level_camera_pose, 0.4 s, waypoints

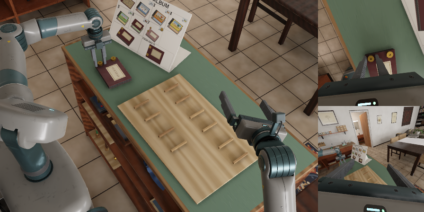R 277 751 618, -9 29 95, 96 28 0, 128. L -259 1122 1153, 0 100 0, 90 0 44, 33. Camera 1159, 2 78 62, 100 -3 0
R569688405491529595596528500128 L435780538500600500590500544033

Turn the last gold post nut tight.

L435780538500600500507500600033
